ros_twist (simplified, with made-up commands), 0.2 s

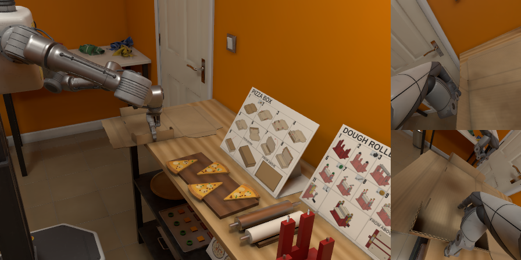R 555 -102 23, -3 -16 -99, 26 95 -16, 71, tips 9 -6 133, 17 115 133, 6 47 80, -11 43 71. L 609 193 78, 21 -9 -97, -94 -29 -18, 0, tips 23 -48 87, 19 -50 134, 7 -47 80, -11 -43 71. Base. Camera 83 -1601 810, 38 81 -44, 91 -42 0

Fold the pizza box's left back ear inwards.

right_twist: {linear: {x: 0.000, y: 0.000, z: 0.000}, angular: {x: 0.00, y: 0.00, z: 0.00}}
right_gripper: {position: 0.068}
right_thumb: {thumb_x: 0.000, thumb_y: 0.000, thumb_z: 0.000}
right_index: {index_x: 0.000, index_y: 0.000, index_z: 0.000}
right_middle: {middle_x: 0.000, middle_y: 0.000, middle_z: 0.000}
right_ring: {ring_x: 0.000, ring_y: 0.000, ring_z: 0.000}
left_twist: {linear: {x: 0.228, y: 0.043, z: -0.004}, angular: {x: 0.18, y: 0.28, z: -0.21}}
left_gripper: {position: 0.000}
left_thumb: {thumb_x: 0.000, thumb_y: 0.000, thumb_z: 0.000}
left_index: {index_x: 0.000, index_y: 0.000, index_z: 0.000}
left_middle: {middle_x: 0.000, middle_y: 0.000, middle_z: 0.000}
left_ring: {ring_x: 0.000, ring_y: 0.000, ring_z: 0.000}
cmd_vel: {linear: {x: 0.000, y: 0.000}, angular: {z: 0.00}}
